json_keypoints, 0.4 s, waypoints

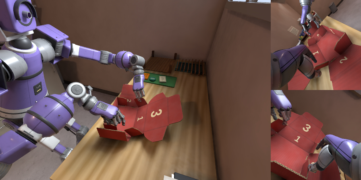R 519 -103 913, 19 0 -98, 98 0 19, 41, tips 18 9 124, 15 87 125, 6 43 74, -10 40 66. L 603 123 894, 28 -5 -96, 1 100 -5, 19, tips 15 -23 124, 15 -71 125, 7 -44 74, -10 -40 66. Base. Camera 691 -450 1372, -16 79 -59, 98 19 -2
{"right": {"points": [496.5, -103.0, 1030.9, 489.1, -102.5, 907.3, 549.1, -102.8, 918.8], "thumb": [18.0, 8.8, 124.4], "index": [14.9, 86.7, 125.3], "middle": [6.0, 43.4, 73.9], "ring": [-10.1, 40.2, 65.9]}, "left": {"points": [569.9, 129.1, 1008.7, 603.2, 142.6, 892.6, 602.8, 103.4, 894.5], "thumb": [14.8, -23.1, 124.2], "index": [14.8, -70.7, 125.4], "middle": [6.6, -44.0, 74.3], "ring": [-9.8, -40.3, 66.0]}, "base": [0.0, 0.0, 0.000]}

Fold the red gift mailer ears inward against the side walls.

{"right": {"points": [496.9, -102.7, 1025.7, 486.2, -103.0, 901.8, 550.5, -103.3, 913.4], "thumb": [18.9, 4.3, 123.9], "index": [14.9, 86.0, 125.3], "middle": [5.7, 43.4, 74.3], "ring": [-10.0, 40.3, 65.9]}, "left": {"points": [570.3, 114.6, 1007.5, 603.8, 123.2, 891.6, 603.5, 93.7, 893.1], "thumb": [14.8, -29.0, 124.2], "index": [14.7, -63.7, 125.5], "middle": [6.5, -44.0, 74.4], "ring": [-9.8, -40.5, 65.8]}, "base": [0.1, 0.2, 0.000]}
